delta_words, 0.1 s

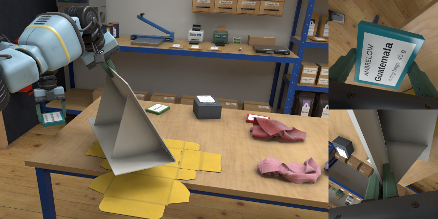R -159 240 890, 28 81 52, -79 50 -36, 3. L -447 490 1081, 7 98 -16, 89 1 45, 84. Base. Camera 571, 1 38 93, 100 -3 0

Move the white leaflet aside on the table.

R up 1 tipaway 0 close 3 L right 0 tipaway 0 close 3 B501514492
